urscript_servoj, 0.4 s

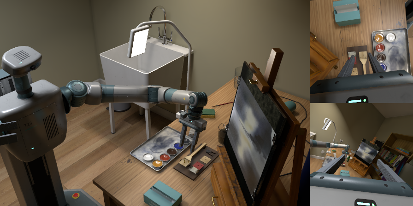R joints 70 55 -1 121 -66 71 -10, 459 -235 598, 42 90 -7, 87 -38 33, 128. L joints 61 60 -40 85 -92 108 -68, 598 482 134, -1 -26 -97, -100 -2 1, 54. Torso joints 602. Base. Camera 1231 -493 1147, -55 63 -54, 76 65 -1
servoj([1.2225, 0.9517, -0.0169, 2.1034, -1.1583, 1.2332, -0.1798]) # right
rq_move(0) # right
servoj([1.0641, 1.0530, -0.6957, 1.4867, -1.6022, 1.8828, -1.1874]) # left
rq_move(148) # left
set_torso([0.602])
set_base([0.000, 0.000, 0.0000])

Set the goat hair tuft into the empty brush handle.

servoj([1.2218, 0.9522, -0.0158, 2.1045, -1.1569, 1.2326, -0.1798]) # right
servoj([1.1957, 0.9471, -0.9513, 1.3363, -1.8569, 1.8053, -1.2885]) # left
set_base([0.000, 0.000, -0.0002])
